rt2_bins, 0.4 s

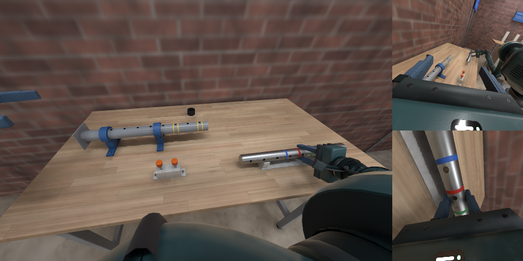R 311 -504 42, 86 -13 -50, 49 -7 87, 35. L 443 262 294, 14 -99 -7, -99 -14 1, 110. Base. Camera 111 -24 432, 73 -21 -65, -28 -96 0

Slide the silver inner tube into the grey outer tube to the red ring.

0 132 129 150 134 157 129 254 128 128 128 128 128 128 0 128 128 128
